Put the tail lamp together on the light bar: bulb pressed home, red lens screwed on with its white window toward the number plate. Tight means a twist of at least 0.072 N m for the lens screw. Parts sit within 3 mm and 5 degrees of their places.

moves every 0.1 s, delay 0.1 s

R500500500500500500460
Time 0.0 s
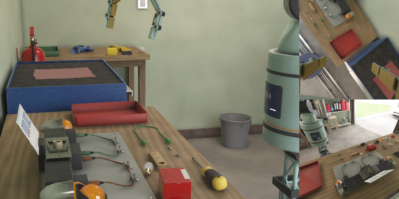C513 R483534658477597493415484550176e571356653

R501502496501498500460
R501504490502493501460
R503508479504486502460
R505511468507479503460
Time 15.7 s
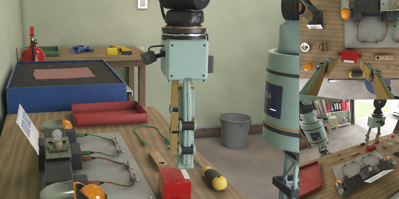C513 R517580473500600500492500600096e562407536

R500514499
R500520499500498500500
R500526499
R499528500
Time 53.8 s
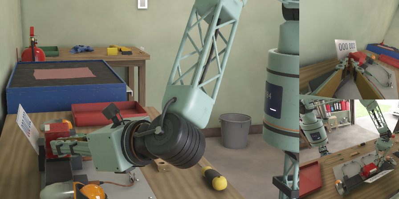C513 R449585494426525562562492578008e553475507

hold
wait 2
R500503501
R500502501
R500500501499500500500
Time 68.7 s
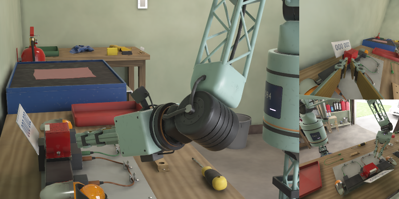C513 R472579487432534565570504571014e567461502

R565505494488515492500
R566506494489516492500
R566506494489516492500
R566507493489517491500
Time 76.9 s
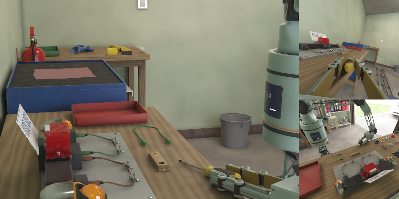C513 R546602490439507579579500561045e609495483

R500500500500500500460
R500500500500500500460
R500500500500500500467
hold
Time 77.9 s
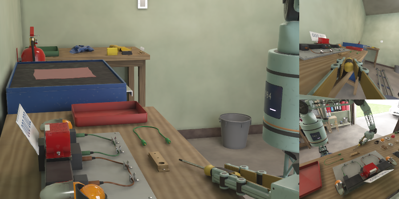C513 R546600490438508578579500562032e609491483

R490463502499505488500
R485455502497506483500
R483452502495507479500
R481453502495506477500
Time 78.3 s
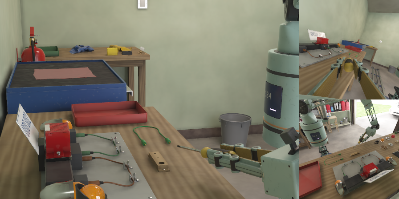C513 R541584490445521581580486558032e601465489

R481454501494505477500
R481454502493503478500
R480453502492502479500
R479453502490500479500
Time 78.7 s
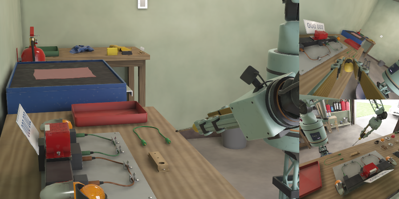C513 R533564491461545581575465556032e590437502

R477454502489499479500
R473456504487498479500
R465462504485497479500
R455471505484496480500
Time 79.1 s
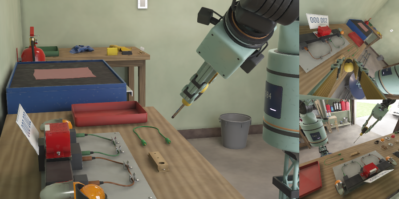C513 R523546492477568570561454565032e580413521

R445483506484495481500
R440493507484494483500
R436499507483492486500
R435501507482491489500
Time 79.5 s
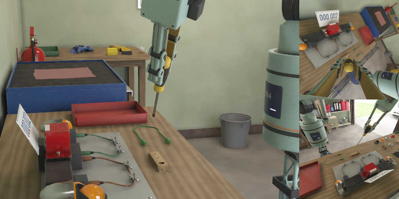C513 R500539495494586550542457579032e561406538

R434502507481490491500
R434502507481489493500
R435502507481488496500
R437503505482488499500
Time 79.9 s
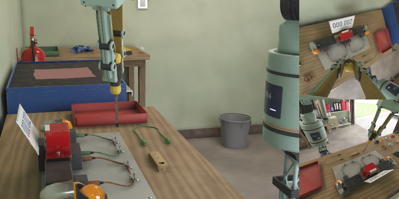C513 R472539498502596526524474594032e544406553

R444506502484488500500
R454509499487489501500
R467512496490491502500
R479512494493493503500
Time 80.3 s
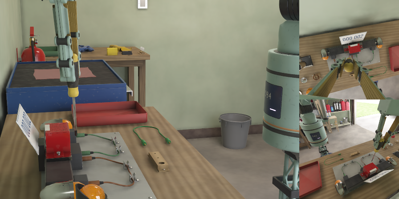C513 R450541499502600506508494600032e533410561

R488510493496495502500
R494508495498497501500
hold
hold
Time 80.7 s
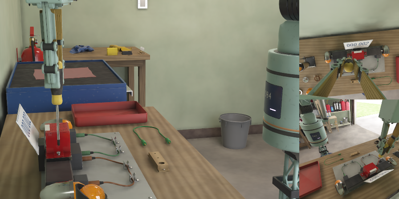C513 R445545497500600500501500600032e531412562

hold
R500501499
hold
hold
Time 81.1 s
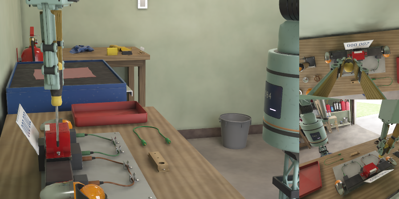C513 R446545496500600500501500600032e531412561

hold
R501502500
R501505499
R501505499
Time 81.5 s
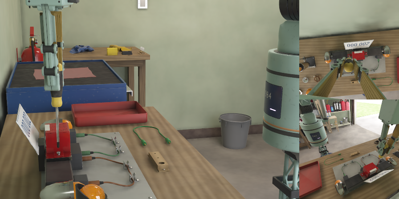C513 R446546496500600500501500600032e531412561

R501504500
R500503500
R500504500
R500505500
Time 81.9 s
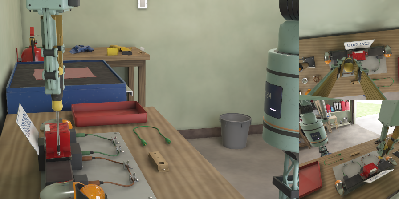C513 R446548496500600500501500600032e531413561

R500504501500503500500
R500504501500517500500
R500504501500532500500
R500504501500540500500
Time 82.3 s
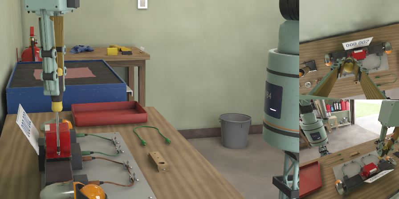C513 R446548496500600500525500597032e531413561

R500504501500541500500
R500504501500542500500
R500504500500542500500
R500504500501542500500
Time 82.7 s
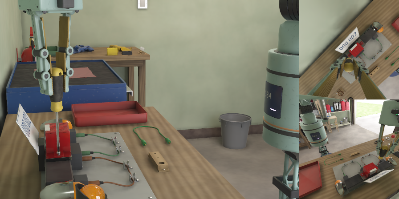C513 R446548497500600500576500565032e531413561

R500504500500541500500
R501504501500542501500
R501504501500542501500
R500504501500542500500
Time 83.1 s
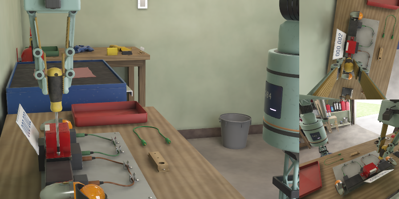C513 R446548497499600500600501510032e531412561

R500504501500541500500
R501504501500541500500
R501504500500542500500
R500505500500542500500
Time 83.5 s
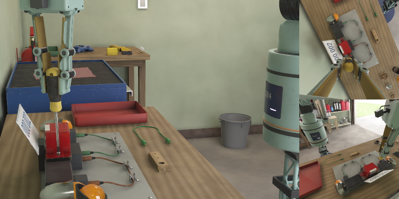C513 R446548497500600500587500451032e531413561

R501505500500542500500
R501505500500542500500
R501505500500541500500
R501505500500541500500
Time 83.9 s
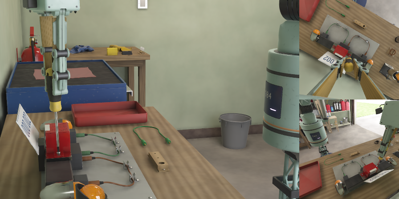C513 R447548497500600500544500410032e531413561

R500505500500542500500
R500505500500542500500
R500505500500542500500
R501505500500542500500
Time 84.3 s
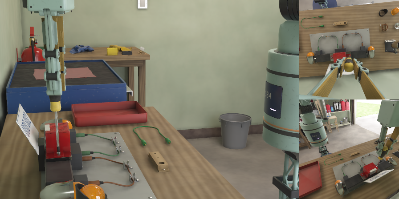C513 R447548497501600500484500401032e531412561

R500505499500542500500
R500505499501541500500
R500505499500541500500
R500505500500542500500
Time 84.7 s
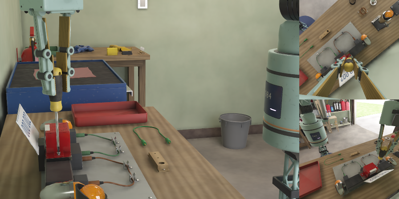C513 R447548496501600500431500428032e531413561

R500505500500542500500
R500505499500534500500
R500505500500518500500
hold
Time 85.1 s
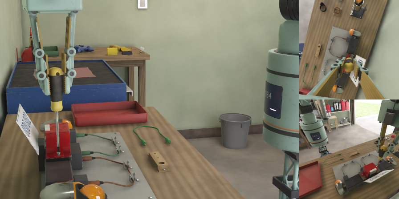C513 R447548496500600500406500467032e531413561

hold
hold
R501500500
R501496500500497500500
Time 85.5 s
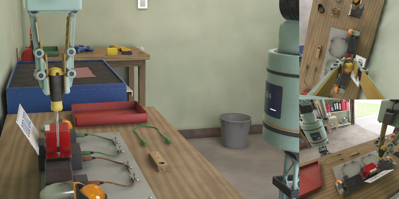C513 R447548496500600499406500467032e531412561

R500495500500483500500
R499496500500468500500
R500500501500461500500
R501500501500460500500
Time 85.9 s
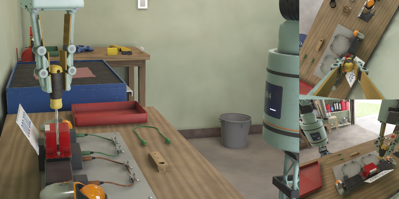C513 R447547496501600500425500433032e531412562

R500500501500459500500
R500500501501459500500
R500500501501459500500
R500499500500459500500
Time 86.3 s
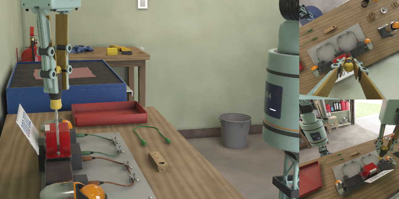C513 R447547497501600500477501403032e531412561

R499499500500459500500
R499500500500459500500
R500500501500459500500
R499500501500459500500
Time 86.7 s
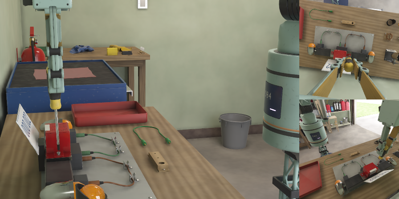C513 R447547497501600501537500407032e531412561

R499500500500459500500
R499500500500459500500
R500500500500459500500
R499500500500459500500
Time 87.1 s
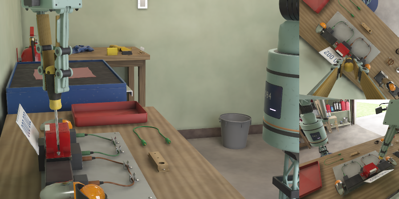C513 R446547497500600501584500445032e531412561

R499500499500459500500
R499500499500459500500
R500499500500459501500
R500499500500459501500
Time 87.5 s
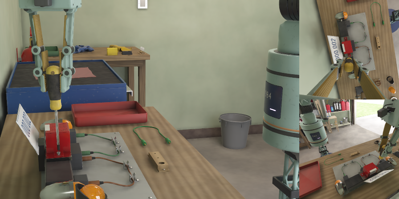C513 R446547497500600501600500503032e531412561

R500499500500459500500
R499500499500459500500
R499501499500459500500
R500500500500459500500
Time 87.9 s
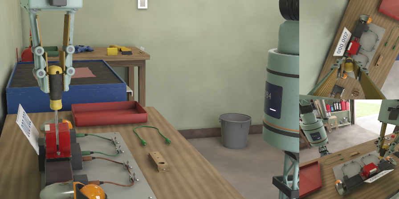C513 R446547497499600500580500560032e531412561

R500500500500459500500
R500499499500459500500
R501499499500459500500
R501500499500459500500
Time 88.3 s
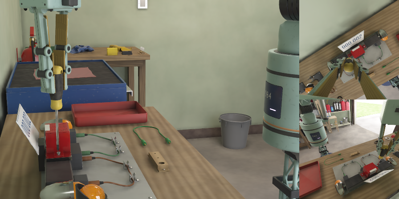C513 R446547496499600500531500595032e531412561

R501500500500459500500
R500500499500459500500
R500501499500464500500
R500506500500479500500
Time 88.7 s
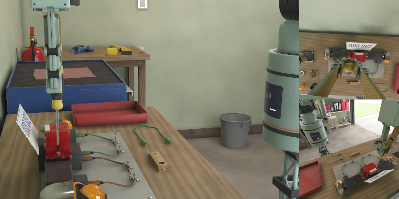C513 R446547496499600499474500596032e531412561

R500509500500498500500
R500506500500520500500
R500505500500535500500
R500505501500541500500
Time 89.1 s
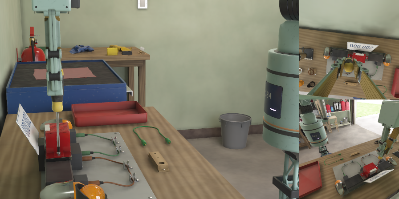C513 R446548496500600500494500600032e531413561

R500505501500542500500
R499505501500542500500
R499505501500542500500
R500505501500542500500
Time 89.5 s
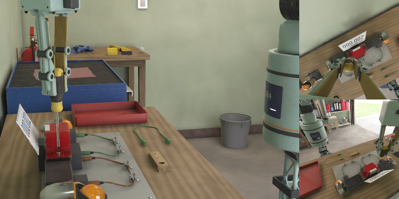C513 R446548496500600500552500586032e531413561

R500505501500542500500
R500505501500543500500
R500505501500543500500
R501505501500542501500
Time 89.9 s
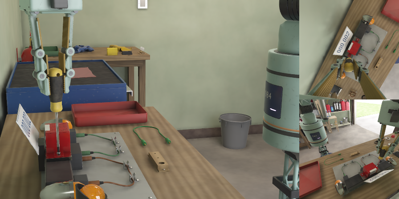C513 R446548497500600500592500540032e531413561

R501505500500542501500
R500505500500542500500
R500505500500542500500
R500505501500542500500
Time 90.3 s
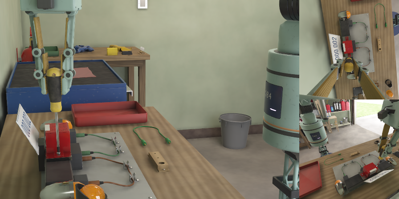C513 R446548497500600501598500480032e531413561

R501505501500542500500
R500505501500543500500
R500505500500543500500
R501505500500542500500
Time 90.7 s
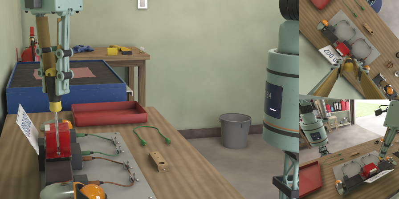C513 R446548497501600500569500427032e531413561

R501505500500542500500
R501505500500542500500
R501505500500542500500
R500505499501542500500
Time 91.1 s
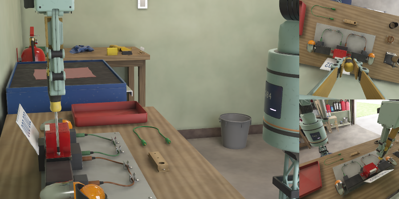C513 R447548497500600500515500401032e531412561

R500505499501543500500
R500505499500543500500
R500505500500542500500
R500505500500542500500
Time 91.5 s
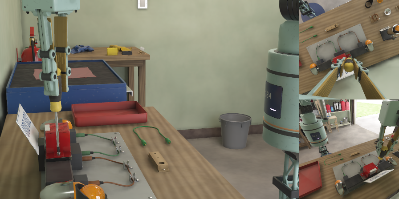C513 R447548497500600500455500411032e531413561

R500505500500542500500
R501505500500542500500
R500505500500542500500
R499505499500535499500
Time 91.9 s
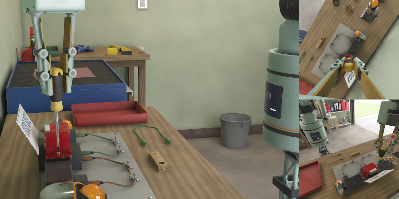C513 R447548496500600499412500453032e531412561

R500504500500519500500
R501504500500506500500
hold
hold
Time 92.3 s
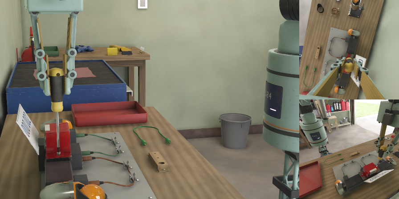C513 R447548496500600499405500468032e531412561

R500499500
R500495501500497500500
R500494501500483500500
R500496500500468500500
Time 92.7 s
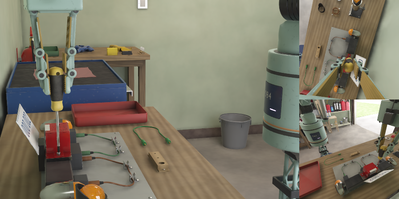C513 R447547496500600499409500458032e532412562

R500500500500461500500
R500500501501459500500
R500500501501459500500
R500500500500459500500
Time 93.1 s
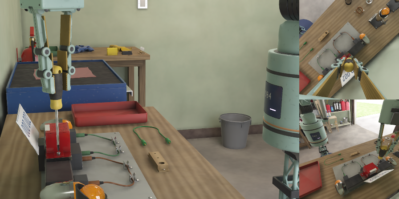C513 R447547497500600500449500414032e531412561

R500500500500459500500
R500499501500459500500
R499500501500459500500
R499500501500459500500
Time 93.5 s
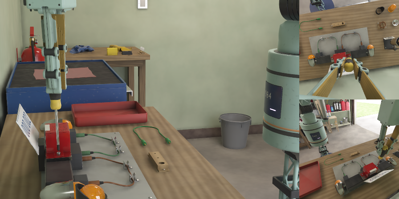C513 R447547497500600500507500400032e531412561

R499500500500459500500
R500499500501459500500
R500500500501459500500
R499500500500459500500
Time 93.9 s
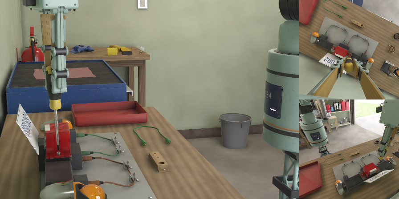C513 R446547497500600501563500422032e531412561

R499500500500459500500
R499500500500459500500
R500500500500459500500
R499500500500459500500
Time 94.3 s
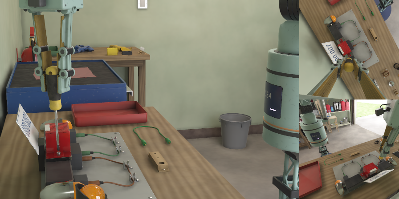C513 R446547497500600501596500473032e531412561

R499499500500459500500
R499500499500459500500
R500500499500459500500
R500500499500459500500
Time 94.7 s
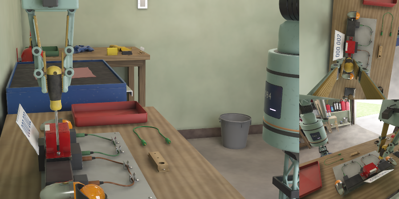C513 R446547497500600501594500533032e531413561

R500499500500459500500
R500499500500459500500
R500500499500459500500
R500500499500459500500
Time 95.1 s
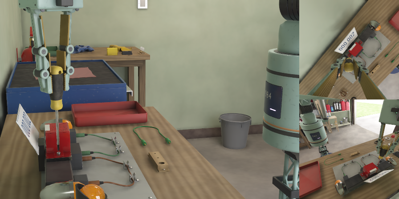C513 R446547496500600500559500581032e531412561

R500500499500459500500
R501499500499458500500
R501500500500459500500
R501500500500459500500
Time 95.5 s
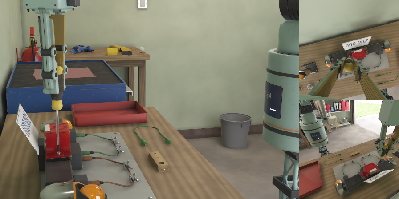C513 R446547496499600500501500600032e531412561

R500501499500464500500
R500505500500479500500
R500508500500498500500
R500507500500520500500
